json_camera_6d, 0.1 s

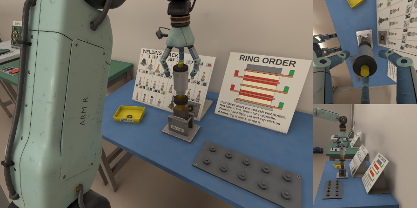R 87 -122 629, 8 82 56, 94 -25 22, 79, tips 0 -49 147, 41 22 147, -40 25 147. Base. Camera 559, -8 -82 -57
{"arm": {"position": [0.087, -0.122, 0.629], "rotation": [-0.324, -0.512, 0.795, 0.942, -0.250, 0.223], "gripper": 0.079, "thumb": [0.000, -0.049, 0.147], "index": [0.041, 0.022, 0.147], "middle": [-0.040, 0.025, 0.147]}, "base": [0.000, 0.000, 0.000]}

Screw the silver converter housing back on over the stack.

{"arm": {"position": [0.083, -0.156, 0.605], "rotation": [-0.379, -0.497, 0.781, 0.921, -0.280, 0.269], "gripper": 0.101, "thumb": [0.000, -0.058, 0.146], "index": [0.051, 0.029, 0.146], "middle": [-0.051, 0.030, 0.146]}, "base": [0.000, 0.000, 0.000]}
